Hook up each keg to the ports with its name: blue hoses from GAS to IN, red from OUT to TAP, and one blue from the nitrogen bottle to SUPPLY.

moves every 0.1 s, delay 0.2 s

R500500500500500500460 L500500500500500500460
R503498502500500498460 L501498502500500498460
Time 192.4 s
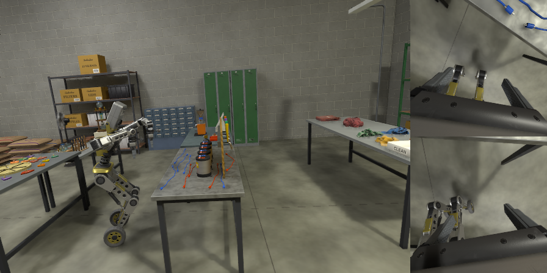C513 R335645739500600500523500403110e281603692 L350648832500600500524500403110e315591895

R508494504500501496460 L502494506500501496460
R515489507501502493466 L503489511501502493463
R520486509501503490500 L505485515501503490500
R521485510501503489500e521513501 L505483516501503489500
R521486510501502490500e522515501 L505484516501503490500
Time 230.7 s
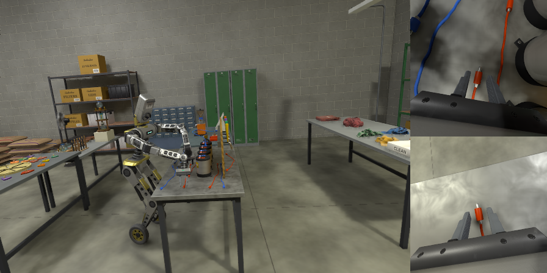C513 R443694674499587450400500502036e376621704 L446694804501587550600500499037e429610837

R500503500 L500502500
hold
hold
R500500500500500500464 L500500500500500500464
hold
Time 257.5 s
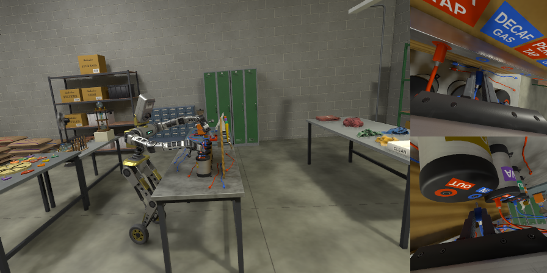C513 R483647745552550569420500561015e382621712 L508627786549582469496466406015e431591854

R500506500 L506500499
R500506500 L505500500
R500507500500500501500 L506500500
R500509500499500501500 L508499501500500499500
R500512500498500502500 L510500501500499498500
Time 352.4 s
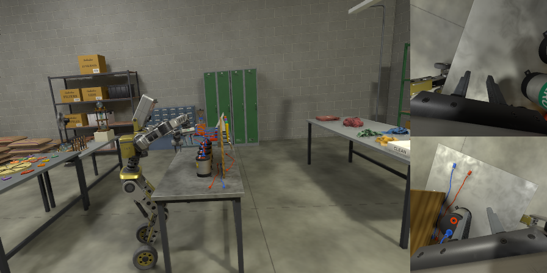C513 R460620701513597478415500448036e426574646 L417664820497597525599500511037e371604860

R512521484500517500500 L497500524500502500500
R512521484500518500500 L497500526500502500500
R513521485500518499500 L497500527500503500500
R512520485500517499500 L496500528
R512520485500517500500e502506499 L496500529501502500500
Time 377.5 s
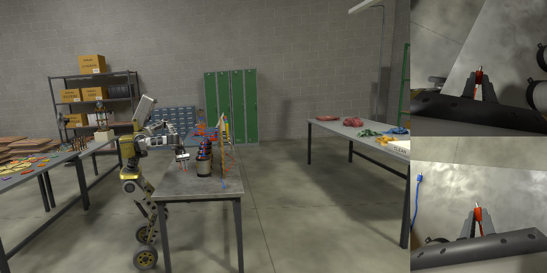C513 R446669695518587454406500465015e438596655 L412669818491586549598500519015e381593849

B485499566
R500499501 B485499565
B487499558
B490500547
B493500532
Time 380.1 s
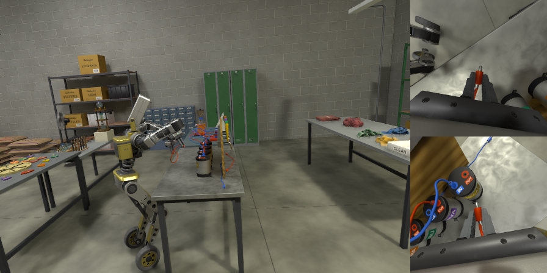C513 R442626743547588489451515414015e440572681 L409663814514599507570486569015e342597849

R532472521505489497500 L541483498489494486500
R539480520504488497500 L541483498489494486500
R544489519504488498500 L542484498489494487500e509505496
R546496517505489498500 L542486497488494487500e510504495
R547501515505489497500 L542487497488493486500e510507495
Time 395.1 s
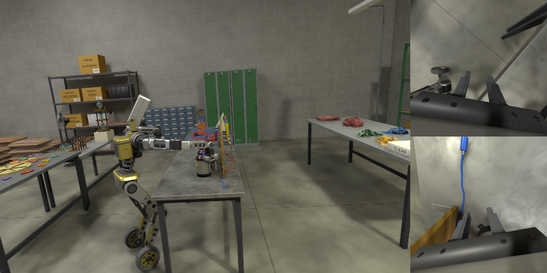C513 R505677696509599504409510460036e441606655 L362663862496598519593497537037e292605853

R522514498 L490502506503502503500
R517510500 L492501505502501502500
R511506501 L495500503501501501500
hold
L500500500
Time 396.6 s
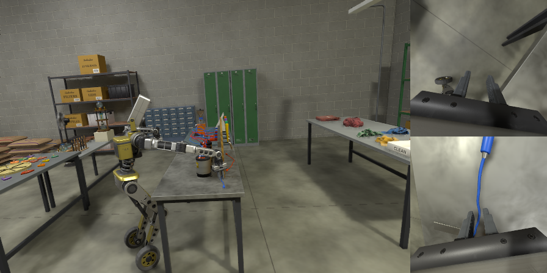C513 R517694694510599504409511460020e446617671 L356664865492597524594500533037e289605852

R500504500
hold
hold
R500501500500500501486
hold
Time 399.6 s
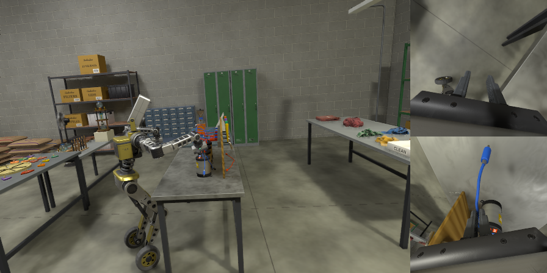C513 R484640683523588542405530490005e412607625 L356664865492597524594500533037e289605852

R463464509
R465463514
R468463519
R470465526
R472470533
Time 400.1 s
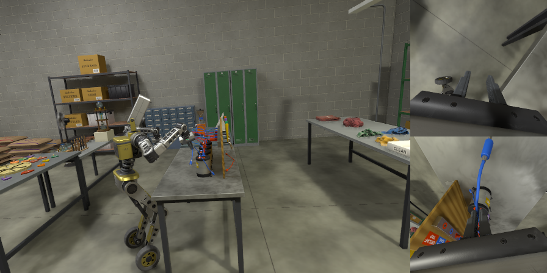C513 R461618688525585546405531494005e404611621 L356664865492597524594500533037e289605852

R476476540
R480482546
R484489549
R488494551501500500500
R490497552
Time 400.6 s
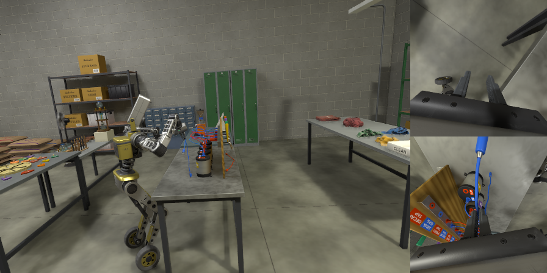C513 R449607708525585546405531494005e415605627 L356664865492597524594500533037e289605852

R491499553e531478533
R491500553e528476536
R492499552
R492499552
R492500547
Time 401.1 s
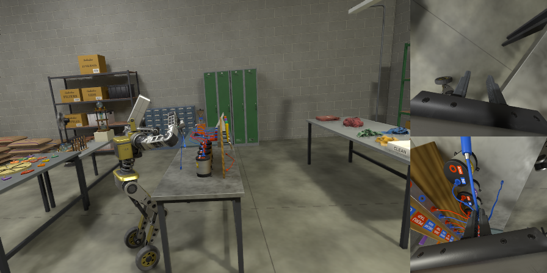C513 R443606736525585546405531494005e433593645 L356664865492597524594500533037e289605852

R495500527
hold
R500500499
hold
hold
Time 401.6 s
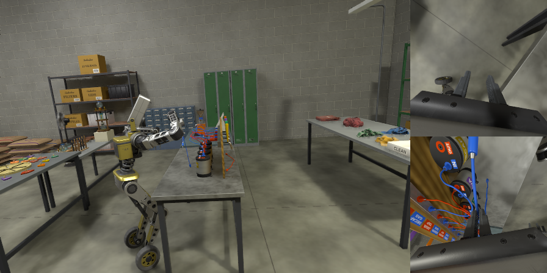C513 R440606752525585546405531494005e441586661 L356664865492597524594500533037e289605852

R497499522
R493499545
R491501554e509483551
R491500553e504484550
R492499552e501488550 L501500498
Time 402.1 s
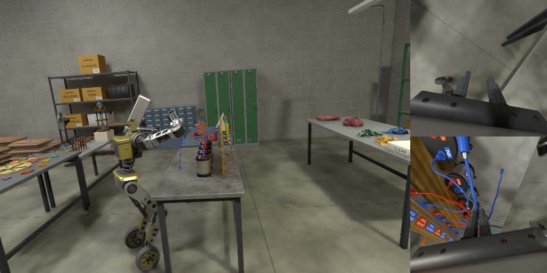C513 R438606765525586546405531494005e443583671 L356664865492597524594500533037e289605852

R492503549e498493547 L503500498501500501500
R495515533499500501500e499500532 L506501494e508497502
R499525512497499502500 L511501490501501500500e512495503
R504528484495499503500 L516500485502501500500
R507528462493499504500 L519501481502501501500
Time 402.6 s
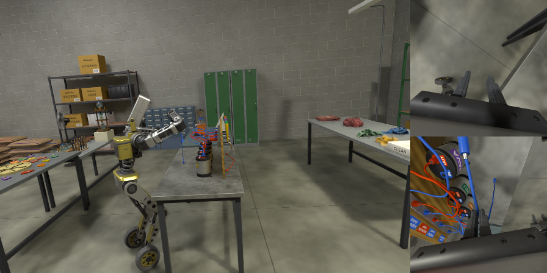C513 R434612788523587544405529493005e444579697 L359665863491596526595500532037e292604853

R508527452492499504500 L523502477502501501500
R508528452492499504500 L527503474503501500500
R508530454492499504500 L531503472503502500500
R507532456492498505500 L533503470503502501500
R507534458491498505500 L533503468503501501500
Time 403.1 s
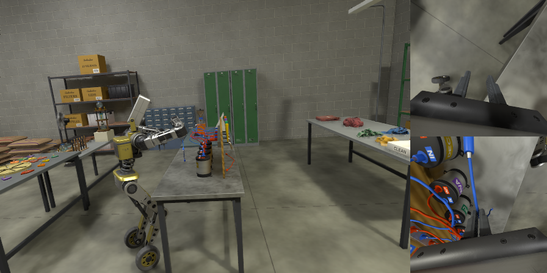C513 R438628765516593532403521487005e446589678 L373666850491595531595499530037e311603856

R507535459491499504500e494514470 L533503468503501501500
R506537461492499504500e492512471 L533503469503502501500
R506539462492499504500e492516474 L533503469504502501500
R506540465492499504500e493518479 L533502469504502500500
R505542467492499504500e493516483 L534502469503502500500
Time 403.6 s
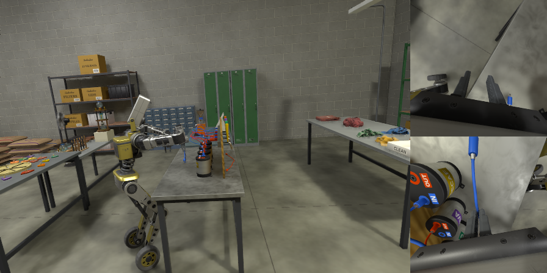C513 R442646744508598518402512482005e444596664 L390667834489592537596500528037e333604853

R504544470492499504500e494514487 L533503469503501501500
R504546473492499504500e496514491 L533504468503501501500
R504546478494499503500e498512495 L533503469503502500500
R503546482496499501500e498513497 L532502470503502500500e535499467
R502542488 L530502471503502501500e532494465
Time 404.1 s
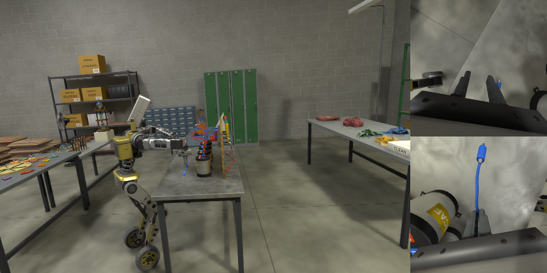C513 R445673726500600502402501479005e440606654 L411669816489589543597500525037e362606837

R501537493499500500500 L528502474503502500500e527494466
R500531496500500500500 L523502479502501500500e521497470
R500526498 L518502483502501500500e515501476
R500518500 L514500486e511503482
R500512500 L510501490501501500500
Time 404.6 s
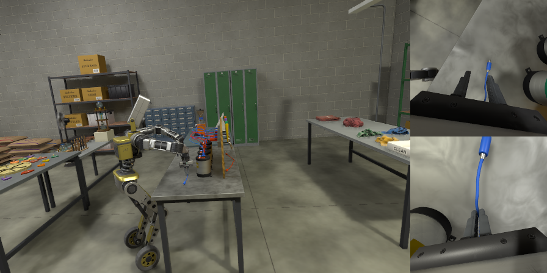C513 R446692722500600500402500479005e440611655 L424670804489587548597500523037e375604822

R500506500 L506501495
R500502500
hold
hold
hold
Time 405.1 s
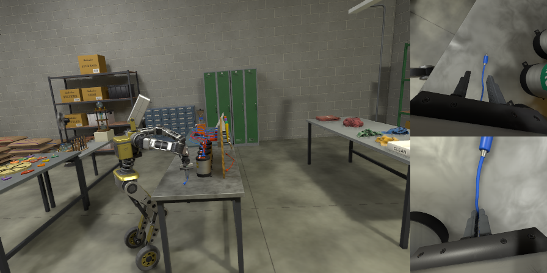C513 R446696722500600500402500479005e441613656 L428670800489586549598500522037e379605816

R500500500500500500531
hold
hold
hold
R500497500 L499500501
R500491500 L497500504
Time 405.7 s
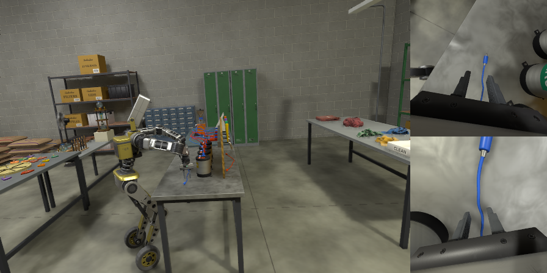C513 R446696722500600500402500479036e441613656 L428670800489586549598500522037e379605816

R500484500499500500500 L495500507500499500500
R500478499498501500500 L493500508
R500475495496503500500 L491501510
R499476490492507501500 L489501513
R498478485489509501500 L489501516500499500500
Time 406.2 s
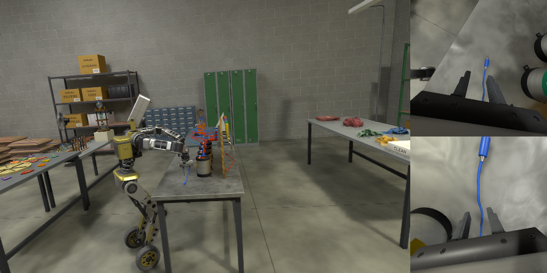C513 R446687721500600497402500481036e440610654 L425670804489586549597500522037e376605820

R498481479488510500500 L488503519
R497484474487511500500 L490506521
R496487472486512501500 L494509523500499500500
R496489471486512501500 L501513521
R496491470486511501500 L510515515500499501500
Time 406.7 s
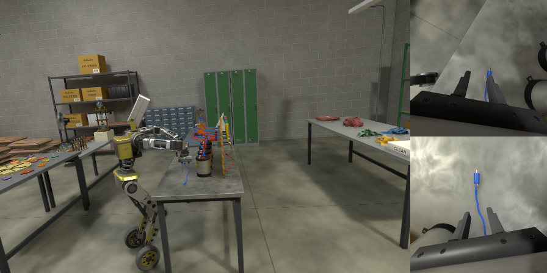C513 R444677709497597475400497501036e440607653 L419673814488586549597500524037e370605829

R496495471487511501500 L515515509
R497499473487510500500 L516513504
R497506477490508500500 L515510501500500499500
R497515482493505500500 L513508500
R498519488496503500500 L510507499
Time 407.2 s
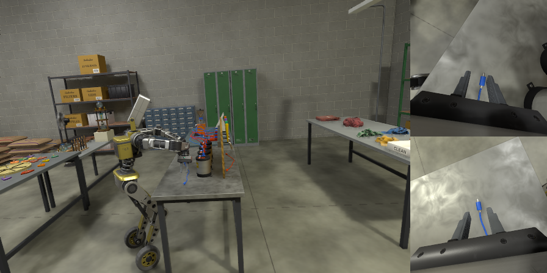C513 R443675694489588454402499521036e438607651 L426680819487586549597500525037e373610825

R499517495 L508505499
R500512499 L506503499
hold
hold
hold
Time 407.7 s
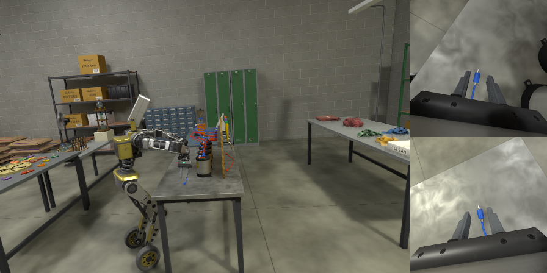C513 R442683691488587451403500524036e438609651 L430683819488586549597500525037e375612822

R500507501500499500500 L500508501500499500500
R501515500 L500515501
R501519500500499501500 L500519500
R500519500500499500500 L500519500
R500517500 L500518500
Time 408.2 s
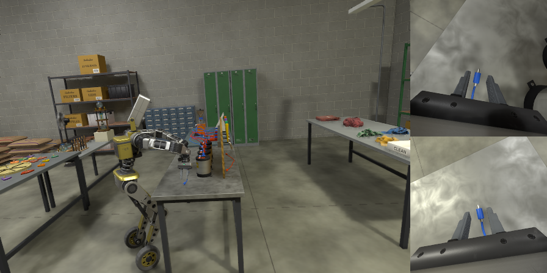C513 R442687691488587451403500523036e439610652 L430687819487586549597500526037e376614821

R500514500 L500514500
R500510500 L500510500
R500507500 L500507500
R500504500
L500501500
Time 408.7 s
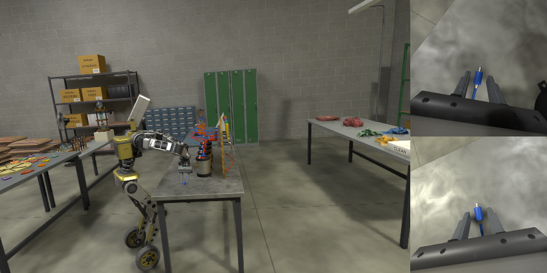C513 R442695691489587451403500522036e440614655 L430695819487586549597500526037e376619818

L500500500
R500499500500500500464 L500500500500500500463
hold
R500500500
hold
hold
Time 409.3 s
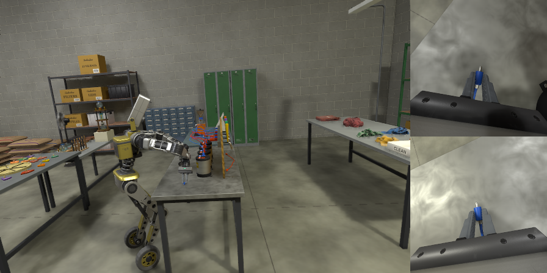C513 R442695691489587451403500522015e440614655 L430695819487586549597500526015e376619818

hold
R500493500 L500493500
R500486501 L499485500
R499479502e499491496 L496477499
R499472504e499489496 L493471497
R498465506500499501500e499489497 L488465495499499500500
R498460509e500488498 L484461493497498498500
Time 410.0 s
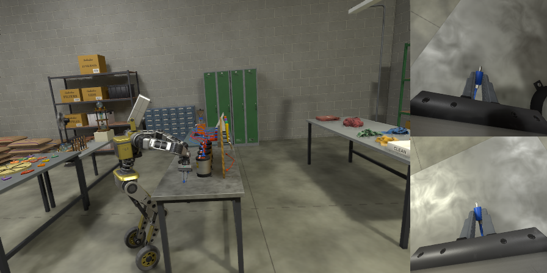C513 R442688692489587451403500522015e439610653 L429688819487586549597500525015e375613822

R497456512500496499500 L481462492492496495500
R497454514501492498500 L481466491488495492500
R498454515502488498500e502483505 L483471490486494491500
R498455516502485498500e504476511 L485474489486493491500
R498456516501484497500e503468512 L486475490486493491500
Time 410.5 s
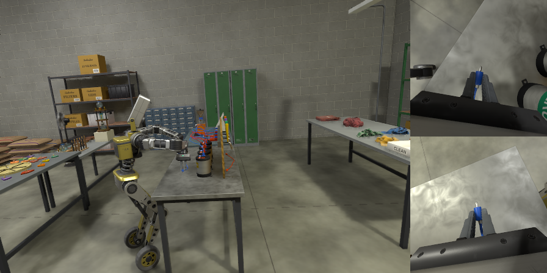C513 R441665698495588452401501513015e440603653 L420668814494593536595494531015e363603836

R499457517502483497500e500462512 L487475490486494490500
R499458517502483497500e496461510 L488475489485494490500
R499458517502483497500e492458510 L492473487485494491500
R500458518502483497500e488457509 L500475485486494491500
R503458519503483497500e485460507 L510477484486494490500
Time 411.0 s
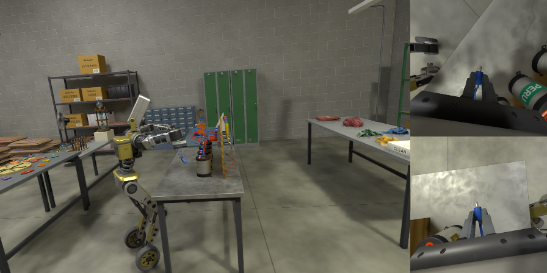C513 R440640707515589457402507481015e439582660 L413653808510599510588486546015e349600847

R510460520503484497500e487469507 L521485485486494490500
R516462522502484497500e488474507 L529494486486494490500
R524467524502483497500e492482508 L533500488486494490500
R530473524503482496500e497491507 L533503490486493490500
R536481523503483496500e502499506 L533504491486493490500
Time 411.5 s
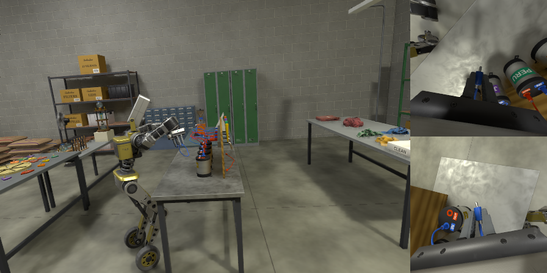C513 R445618718532590469414514452015e432566664 L423645800529595486579485559015e348603847

R541488522503483497500e505503506 L532504491486494490500
R544494520502483497500e506506504 L533503491486494489500
R544498519502483496500e507508504 L533503490486494489500
R544501519503482496500e509513503 L532502490486494490500
R544502519503482496500 L532501490486494490500
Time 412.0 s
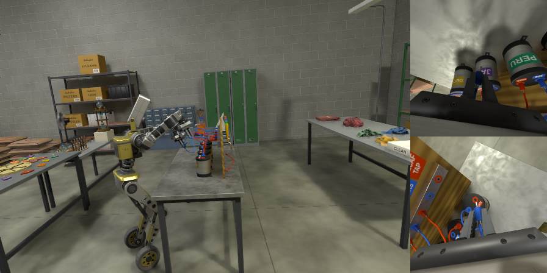C513 R466610731544588486435521427015e434567667 L441647795549581468568488572015e351613845

R544502518503483496500 L532501490486493490500
R544503518503483496500 L533499489486493489500
R543508518503483497500 L537498487487494490500
R539515517503483497500 L542498486489495492500
R531523514502484497500 L544498487493497495500
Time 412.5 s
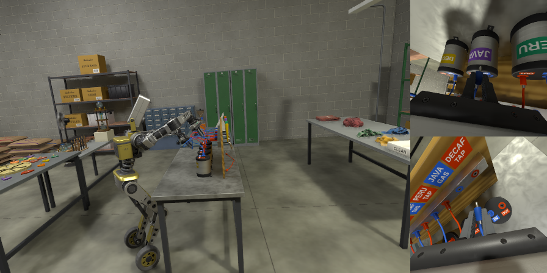C513 R490611742552585506463529411015e439574671 L460647790568559456557496582015e357623839

R521529510502486497500 L543497489497499497500
R511529507502488497500 L536496493
R505526504502490498500 L530494498
R502519503502493499500 L521494501
R501513501501495499500 L514495502
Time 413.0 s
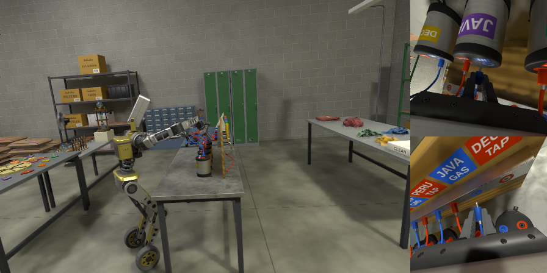C513 R502624748552582523490533406015e443583670 L482646785573550453554500584015e372623823

R500507501 L507498501
L502499500
hold
L500500500
hold
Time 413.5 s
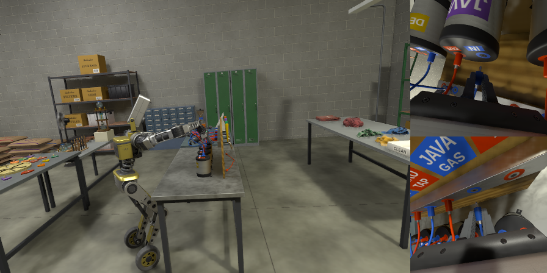C513 R503629749551581528496534406015e443585669 L487644786573550454554500584015e376622819

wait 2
R504496497e499496500 L496504502500500501500
R507492495 L493507504
R508492496 L494509504
R509496497 L496509502
R508499499 L498508500
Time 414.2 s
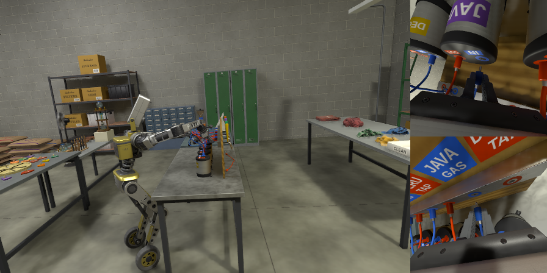C513 R505626747551581528496534406015e443584669 L485647787573551454553500585015e374623821

R507500500 L500507500
R506500500 L500506500
R505500499 L500506500
R505500499 L500507500500500501500
R507500499500500499500 L500509501501500502500
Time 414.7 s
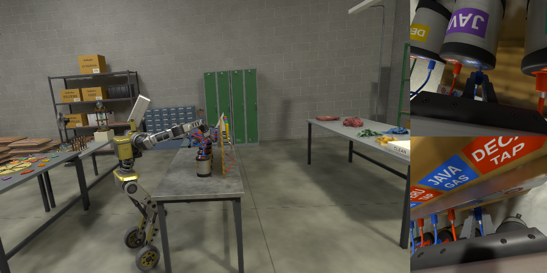C513 R509626747551581528496534406015e443584670 L485650787573551454554500584015e373625821

R510500499500501498500 L500513501
R511500498 L499516501501500503500
R509500498 L499514501501500504500
hold
hold
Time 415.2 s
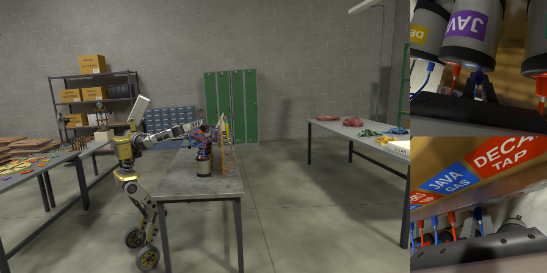C513 R510626747551581528496534406015e444584671 L485651787574550454553500585015e373626820

R502502500500500500500 L502502500500500501500
hold
hold
L502502500500500500500
R501501500 L501501500
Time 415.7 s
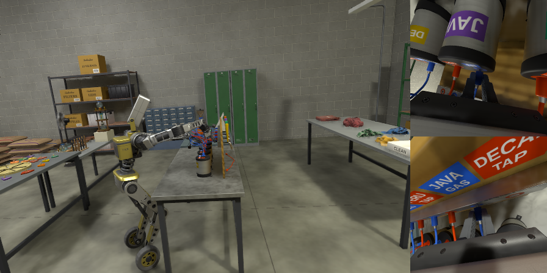C513 R510626747551581528497534406015e444584671 L485651787573550454553500585015e373626820

hold
hold
hold
L500500500
hold
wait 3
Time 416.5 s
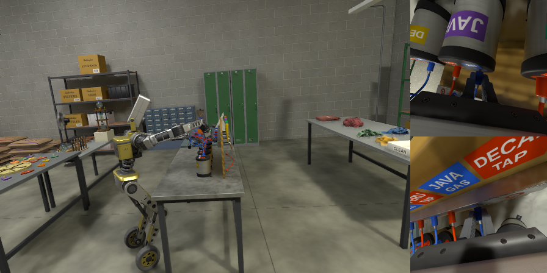C513 R510626747551581528497534406015e444584671 L485651787573550454553500585015e373626821

R500501500500500500510 L500500500500500500510
R500501500500500500508 L500500500500500500508
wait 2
L501501500500500501500
R498500500500501499500 L501501500501500502500
R494501500 L501496499
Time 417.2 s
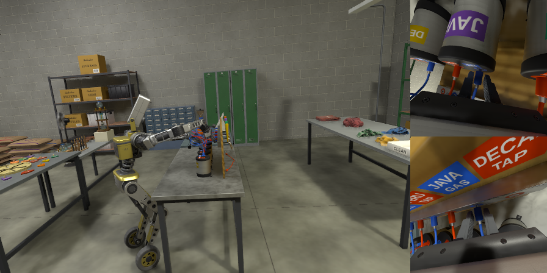C513 R510626747551581528497534406023e444584671 L485651787573550454553500585023e373626820

R487502501 L502488498
R485503502 L503484497499500499500
R487502502500500501500 L502486498
R492501501 L501490499
R496500500
